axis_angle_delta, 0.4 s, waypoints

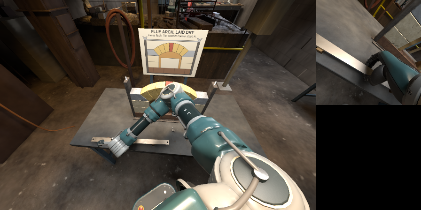R 449 -15 27, 0 -1 -100, 86 -52 0, 24, tips 15 28 124, 23 67 125, 6 67 125, -10 40 60, -19 35 60. Base. Camera 122 -40 682, 58 -32 -75, -48 -88 0

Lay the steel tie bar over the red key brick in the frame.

position: 0.1 0.0 2.2; rotation: -0.15 -0.14 -0.98 0.1; gripper: 0.9; thumb: 0.4 3.3 -1.3; index: -0.2 -1.5 -0.5; middle: -0.1 -1.7 -0.7; ring: 0.0 0.0 -0.1; little: 0.1 0.0 0.0
